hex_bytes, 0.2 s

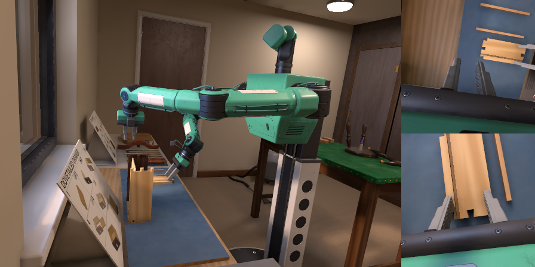R -118 467 1230, -55 81 -19, -32 0 95, 50. L -297 260 1131, -10 94 32, 95 -1 32, 24. Base. Camera 506, 2 19 98, 100 -9 0

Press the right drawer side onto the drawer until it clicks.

82D8087C68008008008AB800800800800800800C75800800800
